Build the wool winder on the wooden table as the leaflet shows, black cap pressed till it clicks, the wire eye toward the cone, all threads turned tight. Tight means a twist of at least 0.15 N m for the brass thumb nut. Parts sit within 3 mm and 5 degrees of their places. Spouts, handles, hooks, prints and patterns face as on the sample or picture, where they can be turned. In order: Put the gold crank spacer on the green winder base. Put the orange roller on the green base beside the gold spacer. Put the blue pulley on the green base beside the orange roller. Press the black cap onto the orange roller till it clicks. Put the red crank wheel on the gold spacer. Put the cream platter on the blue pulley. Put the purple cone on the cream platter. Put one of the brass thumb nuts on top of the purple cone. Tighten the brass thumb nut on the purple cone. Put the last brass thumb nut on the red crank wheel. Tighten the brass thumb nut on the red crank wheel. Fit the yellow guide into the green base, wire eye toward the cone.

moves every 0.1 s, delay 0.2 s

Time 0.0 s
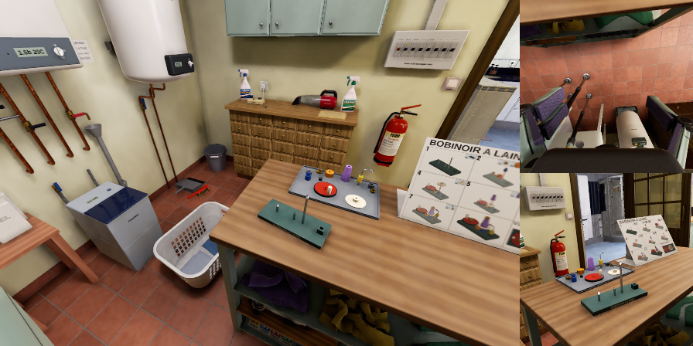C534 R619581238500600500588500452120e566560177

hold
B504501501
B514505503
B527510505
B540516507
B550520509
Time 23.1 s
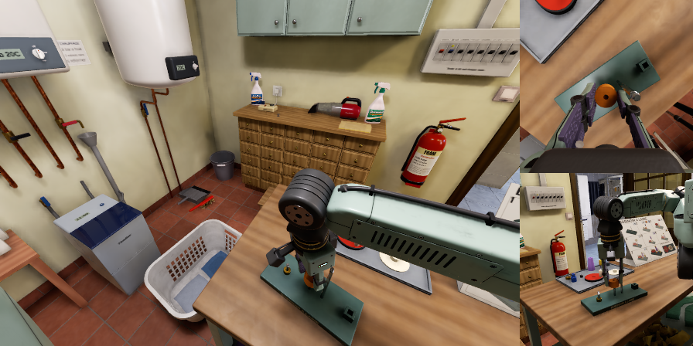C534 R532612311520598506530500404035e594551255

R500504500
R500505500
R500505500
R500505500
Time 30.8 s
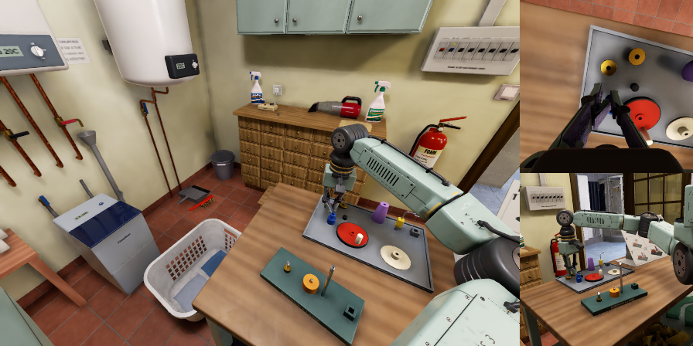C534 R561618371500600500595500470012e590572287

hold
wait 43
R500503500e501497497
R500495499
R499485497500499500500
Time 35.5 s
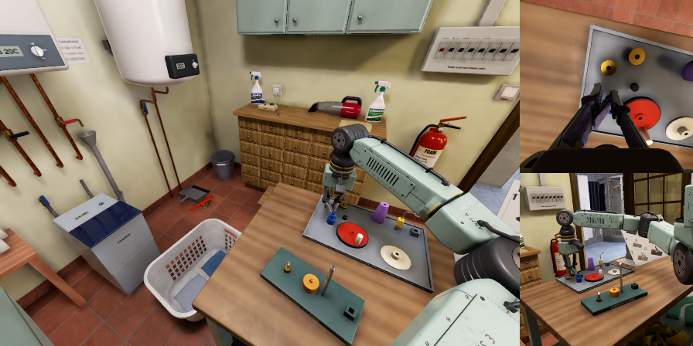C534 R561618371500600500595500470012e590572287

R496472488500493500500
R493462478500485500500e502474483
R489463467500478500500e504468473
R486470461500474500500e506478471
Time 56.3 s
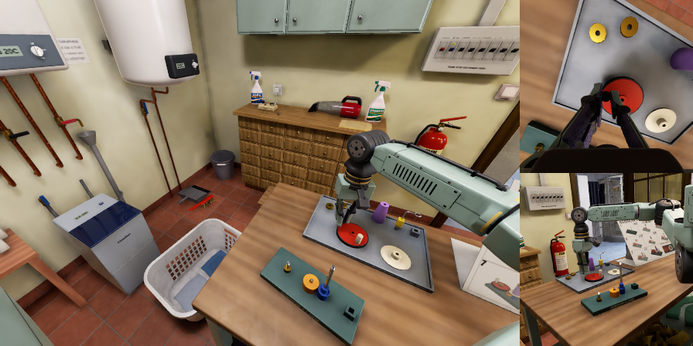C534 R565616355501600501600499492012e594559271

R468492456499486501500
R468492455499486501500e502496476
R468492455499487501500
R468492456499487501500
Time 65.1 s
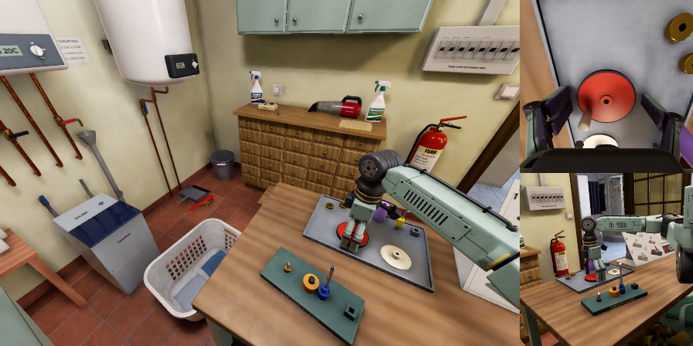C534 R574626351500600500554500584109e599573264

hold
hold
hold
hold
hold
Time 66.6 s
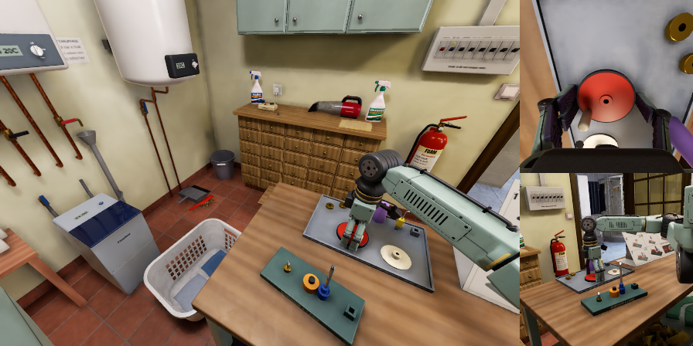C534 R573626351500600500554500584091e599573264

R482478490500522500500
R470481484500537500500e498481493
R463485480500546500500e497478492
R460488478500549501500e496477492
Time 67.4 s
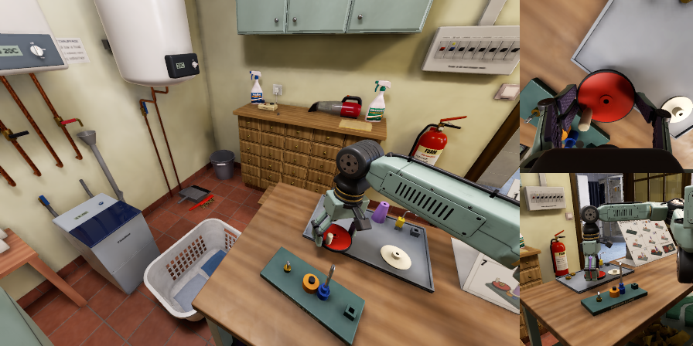C534 R552615339501600501600499507091e596559260

R460491479500549501500e498499507
R460490479500549501500e498498509
R460491478500549501500e496494510
R462493480500547501500e496496513
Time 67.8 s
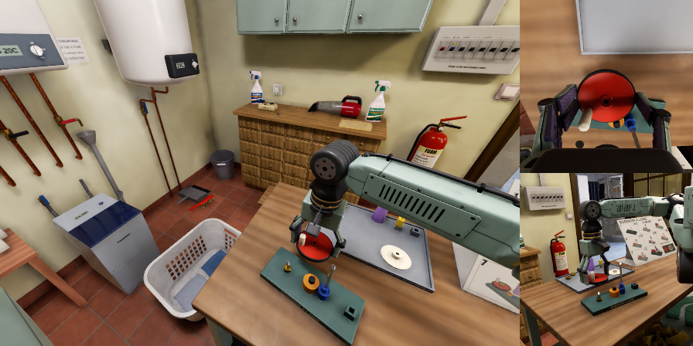C534 R536611330501600501581500441091e595554261

R472501485500536501500e496499512
R481507490499524501500e499505512
R490509495499512501500e502511509
R496507498e503514507
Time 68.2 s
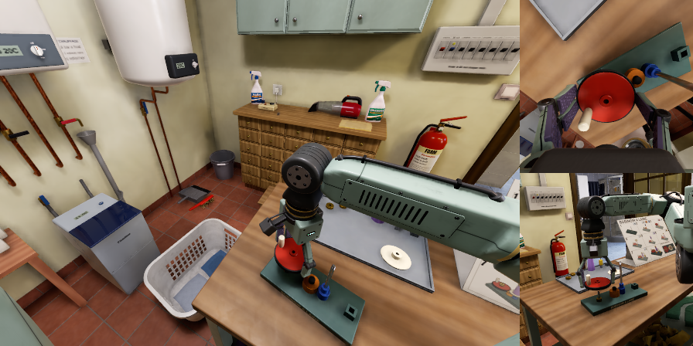C534 R522610322501600500534500406091e593552265

Re503509503
hold
hold
hold
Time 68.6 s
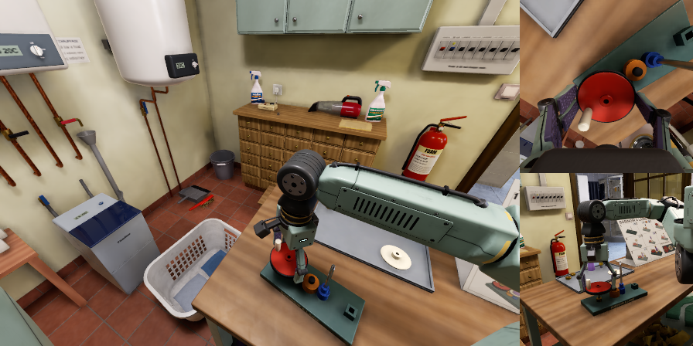C534 R520612321500600500528500404091e594557268

R501501501
R501502501501501500500
R500503501
R500504500
R500505500
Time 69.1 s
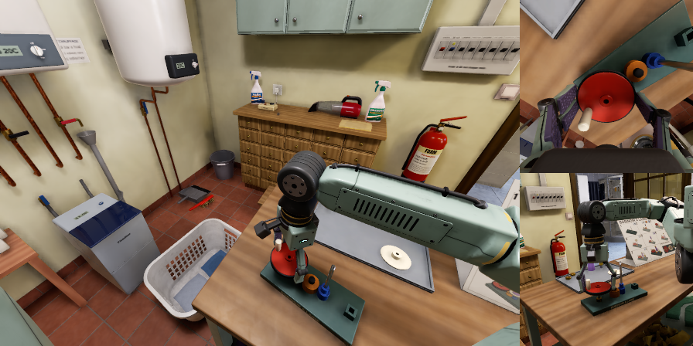C534 R520613321500600501527501404091e594557268

R500506500
R500506500
R500505500
R500505500
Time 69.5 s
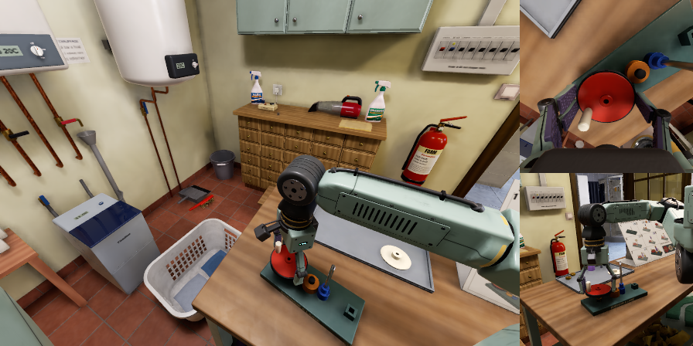C534 R520615321500600501527501404091e594558268

R500506500
R500504500
R500500500
hold
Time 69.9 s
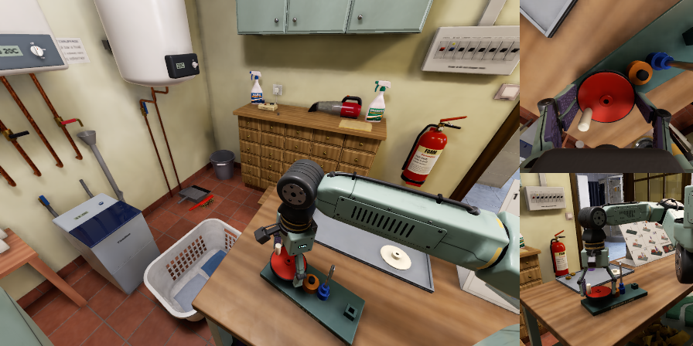C534 R520617321500600501527501404091e594559269

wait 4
R501501501
hold
hold
R500502502
R499502501
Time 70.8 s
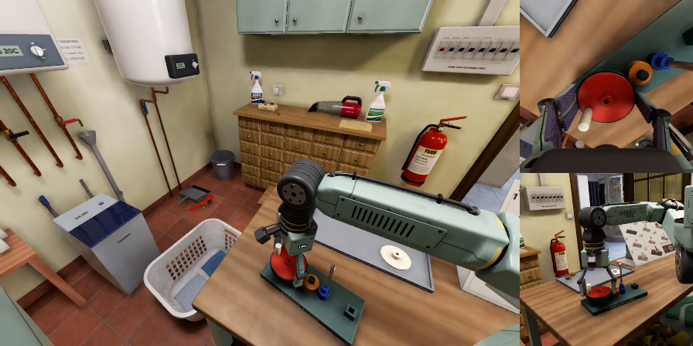C534 R520617321500600501527501404091e594559269

R499502500
hold
R499502499
R500502499
R501502499
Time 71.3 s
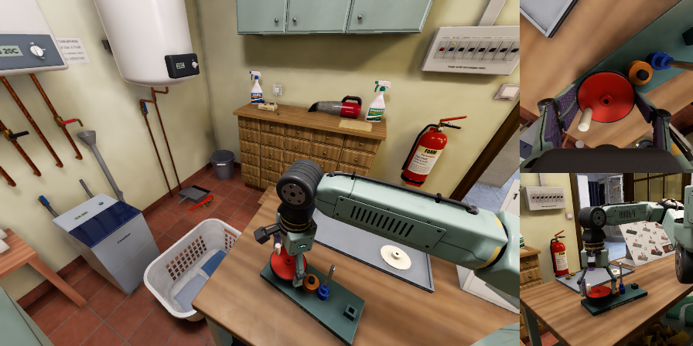C534 R520617321500600501527501404091e594559269

R502499500
hold
R501499501
R500500501
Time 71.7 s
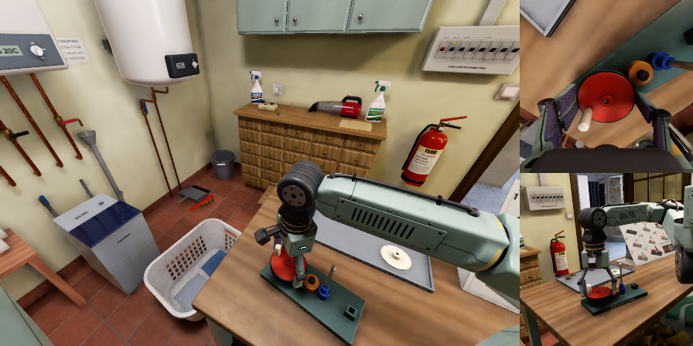C534 R520617321500600501527501404091e595559268

hold
hold
R500500500
R500502500500500499500
R500504500
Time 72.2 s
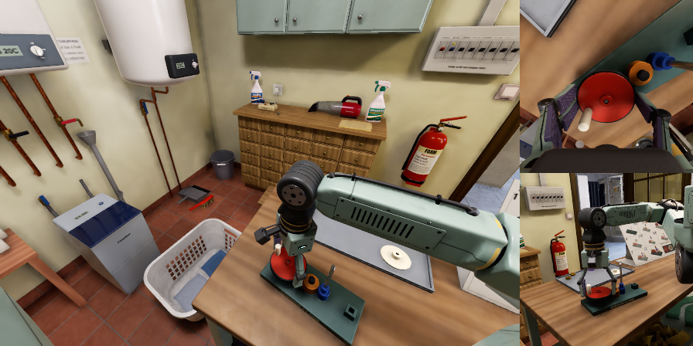C534 R520617321500600501527501404091e594559269

R500504500
R500504500
R500504500
R500503500
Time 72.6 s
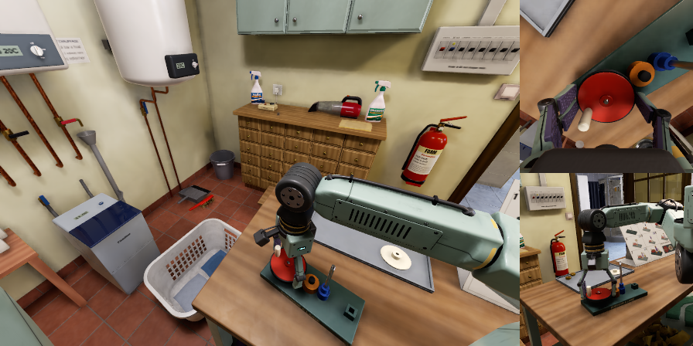C534 R520619321501600501527500404091e594559269

hold
hold
R500500500
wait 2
R499502500
hold
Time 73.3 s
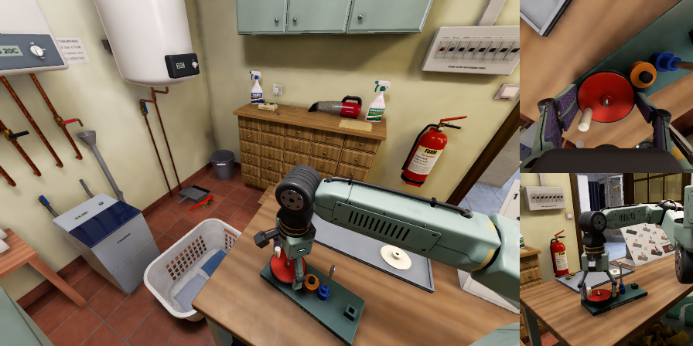C534 R520620321501600501527500404091e594560269

hold
hold
R500500500500500501513
hold
hold
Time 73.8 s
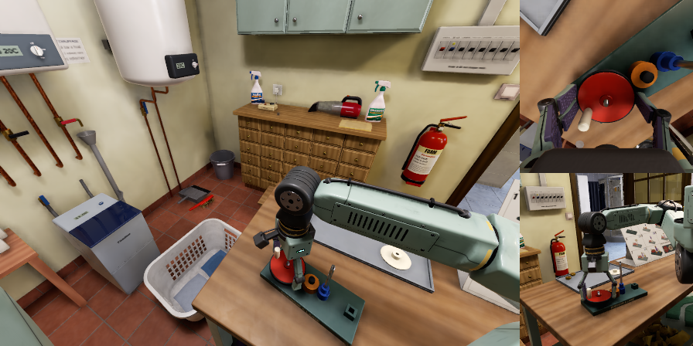C534 R520621321501600501527500404091e594560270

hold
hold
hold
hold
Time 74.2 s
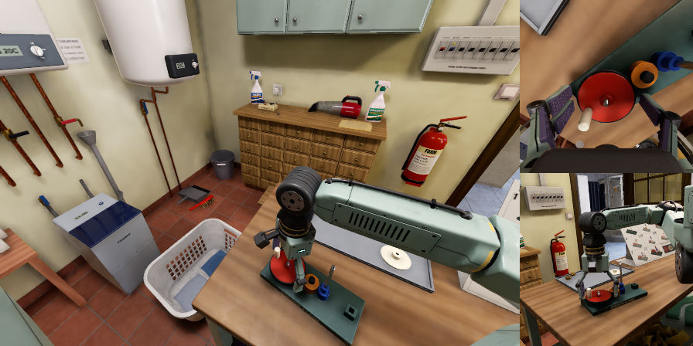C534 R520621321500600501527501404104e595560269

hold
R501490500
R504481504500500500460
R516479516500499500460
R529483527500499500460
R540489530500500500460
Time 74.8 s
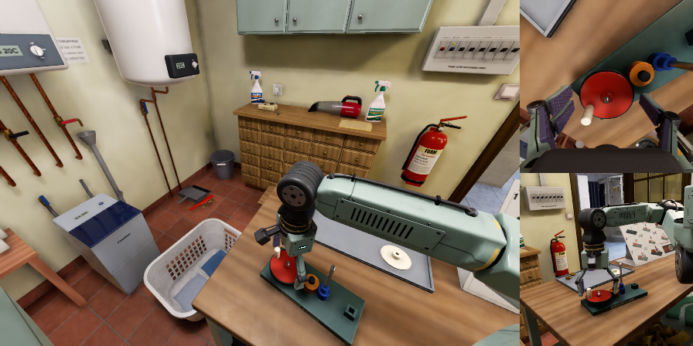C534 R521617322500600501527501404104e594559269

R547493526500500499460e504504488
R553494518500499499460e506504480
R555494509500499499462
R556494502
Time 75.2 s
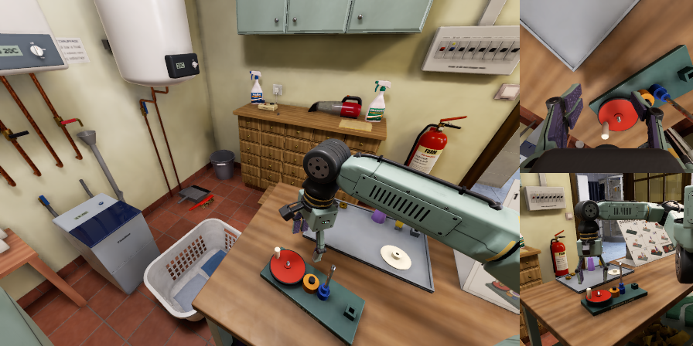C534 R536611333499600500528500404075e596561266

R555494497
R556494496e504505474
R556494495500499500500e500493475
R557495495e498487475
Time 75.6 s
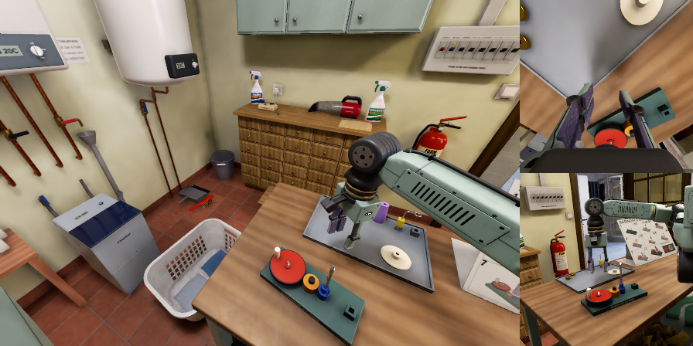C534 R559609335500600500529500404038e599564255

R556496495e498491482
R553503496
R547511496
R530517498500499499500
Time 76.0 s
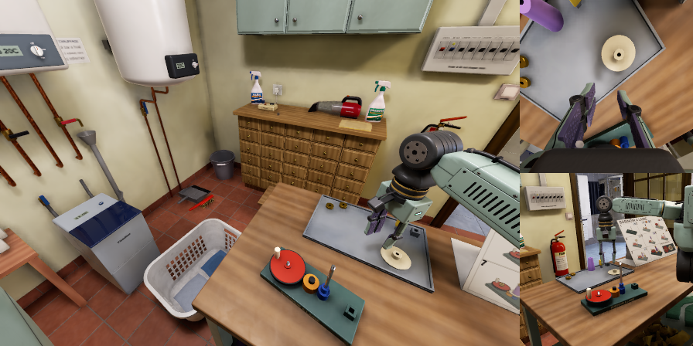C534 R583606333499600500529500404037e599562246

R513518499
R502512500
hold
hold
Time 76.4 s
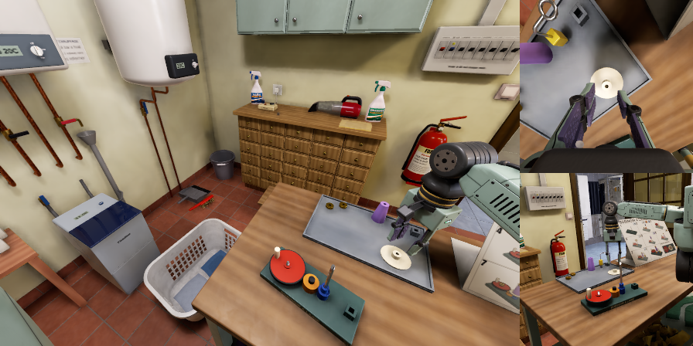C534 R597613332499600500530500405037e600567243

R500500500
R500501500
R500507500
R500514500e501504499
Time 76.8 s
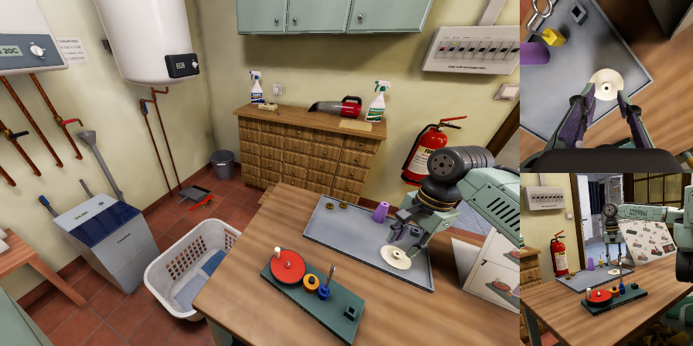C534 R597613332500600500530500405037e600567243

R500519500e501505499
R500519500
R500516500
R500511501
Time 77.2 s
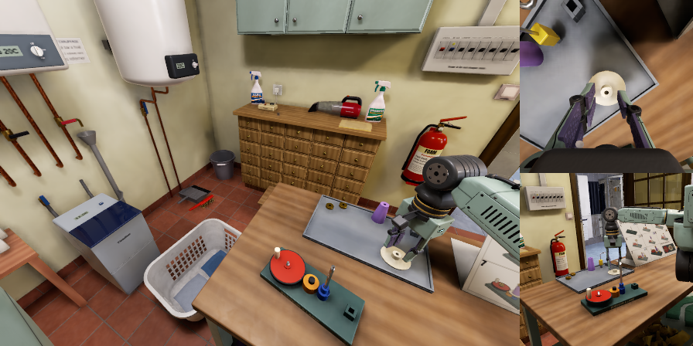C534 R597620332500600500530500405037e600569243

hold
R500501500
hold
R500500500500501499478
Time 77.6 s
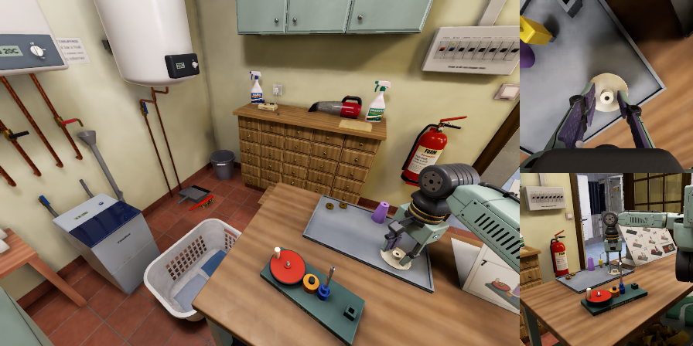C534 R597623332500600500530500405037e601572242

hold
R500500500500500500500
hold
hold
hold
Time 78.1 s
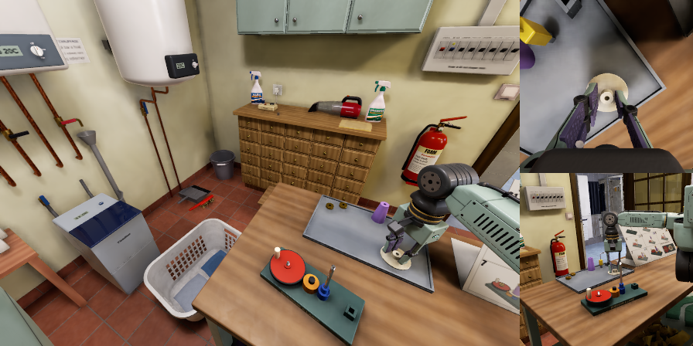C534 R597623332500600500530500405024e601571242

hold
R500500500500500500493
R500500500500500500504
hold
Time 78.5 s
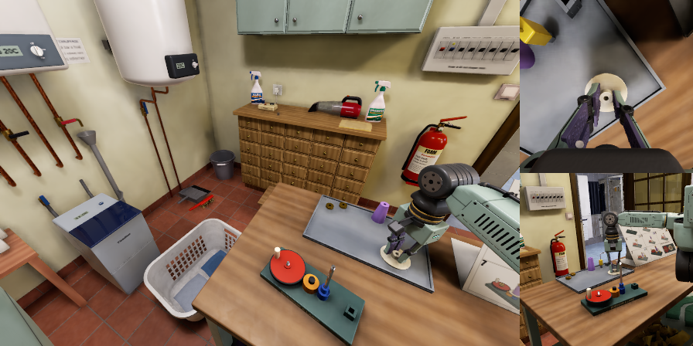C534 R597623332500600500530500405020e601571242

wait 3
R498491499
R495481498
R483473493
R470471487e496482491
